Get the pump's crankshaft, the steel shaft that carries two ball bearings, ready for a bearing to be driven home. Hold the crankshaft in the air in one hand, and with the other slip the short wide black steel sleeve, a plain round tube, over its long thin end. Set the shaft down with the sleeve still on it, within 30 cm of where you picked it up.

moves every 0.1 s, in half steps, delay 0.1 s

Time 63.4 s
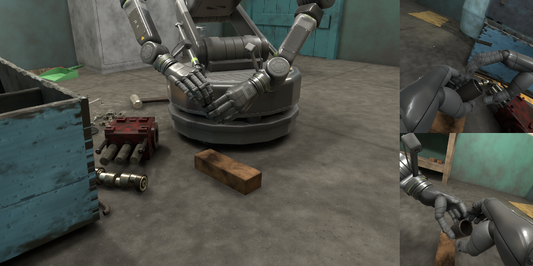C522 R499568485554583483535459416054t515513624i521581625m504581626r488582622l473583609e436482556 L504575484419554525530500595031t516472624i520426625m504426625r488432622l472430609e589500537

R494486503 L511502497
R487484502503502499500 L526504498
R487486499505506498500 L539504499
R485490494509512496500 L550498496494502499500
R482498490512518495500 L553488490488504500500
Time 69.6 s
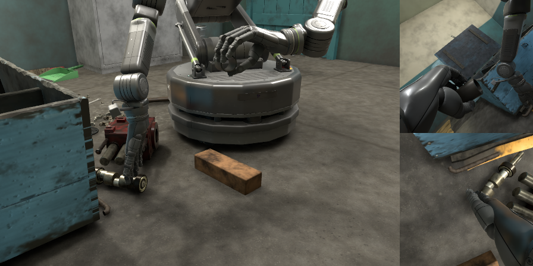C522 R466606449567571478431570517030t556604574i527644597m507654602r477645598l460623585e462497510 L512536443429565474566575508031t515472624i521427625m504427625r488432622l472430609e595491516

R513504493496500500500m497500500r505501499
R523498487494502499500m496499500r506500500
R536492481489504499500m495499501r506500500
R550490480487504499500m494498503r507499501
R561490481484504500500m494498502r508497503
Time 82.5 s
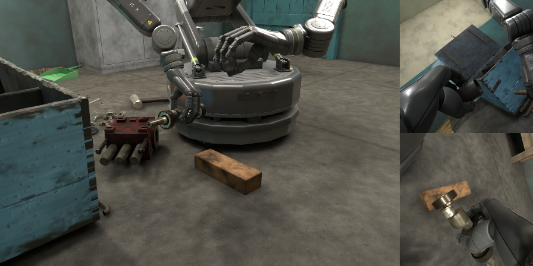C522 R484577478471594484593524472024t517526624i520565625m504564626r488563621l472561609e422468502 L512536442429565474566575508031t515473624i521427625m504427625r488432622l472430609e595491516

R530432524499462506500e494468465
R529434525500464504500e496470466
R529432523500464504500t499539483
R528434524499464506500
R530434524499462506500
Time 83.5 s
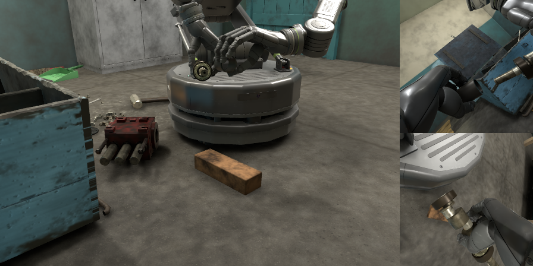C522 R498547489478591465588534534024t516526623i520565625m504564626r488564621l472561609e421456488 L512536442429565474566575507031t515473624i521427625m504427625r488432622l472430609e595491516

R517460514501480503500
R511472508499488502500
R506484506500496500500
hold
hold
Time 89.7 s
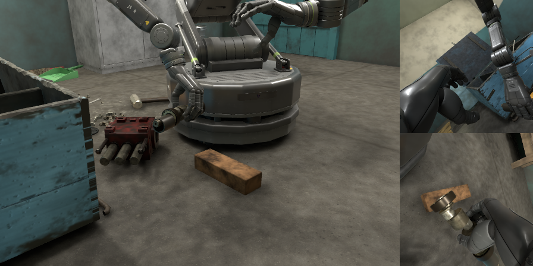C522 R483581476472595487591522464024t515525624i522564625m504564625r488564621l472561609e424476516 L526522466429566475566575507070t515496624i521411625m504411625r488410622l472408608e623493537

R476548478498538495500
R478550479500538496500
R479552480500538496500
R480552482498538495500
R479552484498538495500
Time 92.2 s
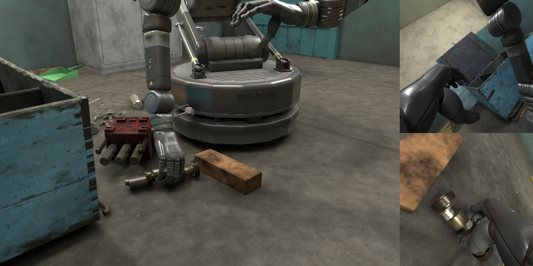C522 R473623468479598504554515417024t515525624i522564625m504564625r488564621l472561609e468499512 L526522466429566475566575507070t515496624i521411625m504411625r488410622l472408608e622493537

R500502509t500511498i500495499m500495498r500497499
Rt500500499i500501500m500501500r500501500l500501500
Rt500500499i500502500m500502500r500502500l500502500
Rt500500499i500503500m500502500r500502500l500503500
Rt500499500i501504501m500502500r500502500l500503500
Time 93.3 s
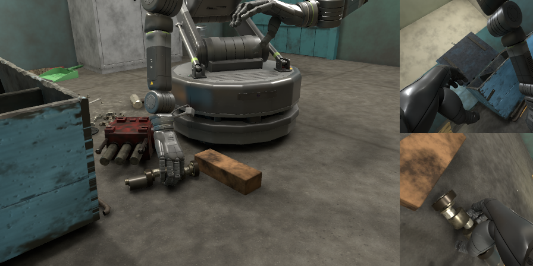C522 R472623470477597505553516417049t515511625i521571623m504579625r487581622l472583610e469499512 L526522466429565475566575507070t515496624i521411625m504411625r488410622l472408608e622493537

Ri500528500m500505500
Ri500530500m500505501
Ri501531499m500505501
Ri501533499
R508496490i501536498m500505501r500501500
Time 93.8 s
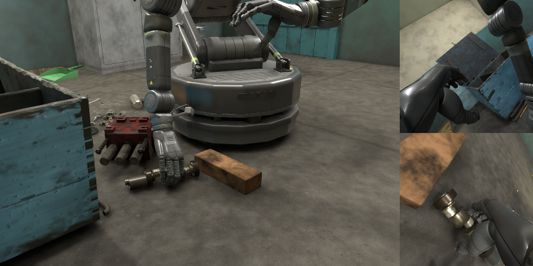C522 R471623471478597505553516417051t515511624i521573623m504582625r487582621l472585610e469499513 L526522466428565475566575507070t515496624i521411625m504411625r488410622l472408608e622493537

R508486490t500497500i501540497m500508501r500503500l500503500
R507474492i501538495m500505500r500503500
R505458496500500500500i501519495m500500499
R500438500i500483503m500497499l500501499
R499422502i500475505l500502499 L501496503
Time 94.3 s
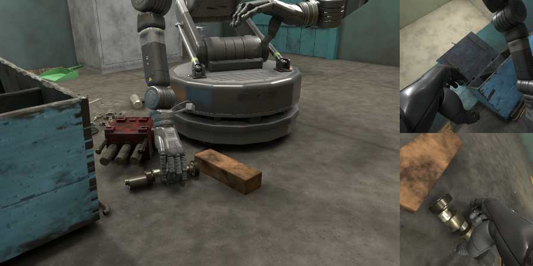C522 R473617469478597504553516417076t515508624i522611620m504587625r487585621l472588610e454497523 L526522466429565475566575507070t515496624i521411625m504411625r488410622l472408608e622493537

R499410502i500479503
R502404501i500490501l500502499
R502400501
R502412501
R502426501
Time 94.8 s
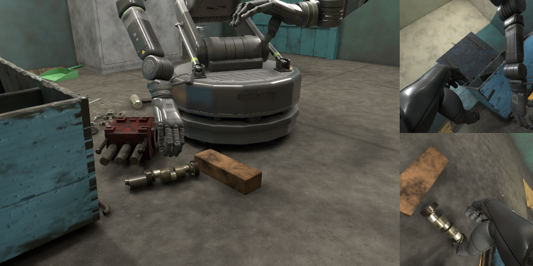C522 R472593469478597504553516417062t515508624i521585625m504586625r487585621l473585610e435487533 L526522466429565475566575507070t515496624i521411625m504411625r488410622l472408608e622493537

R502454501
L499498502
hold
hold
hold
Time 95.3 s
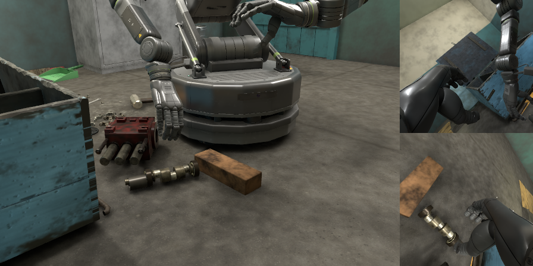C522 R472586470478597504553516417062t515508624i521585625m504586625r487585621l473585610e432485534 L526522466429566475566575507070t515496624i521411625m504411625r488410622l472408608e622493537

hold
hold
hold
hold
hold
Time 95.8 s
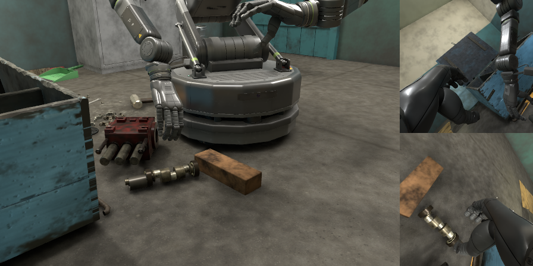C522 R472586470478597504553516417062t515508624i521585625m504586625r487585621l473585610e432485534 L526522466429566475566575507070t515496624i521411625m504411625r488410622l472408608e622493537

hold
hold
hold
hold
hold
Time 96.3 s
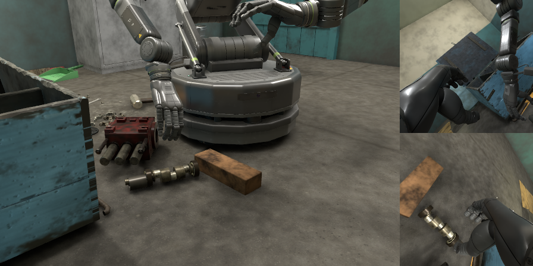C522 R472586470478597504553516417062t515508624i521585625m504586625r487585621l473585610e432485534 L526522466429566475566575507070t515496624i521411625m504411625r488410622l472408608e622493537

done
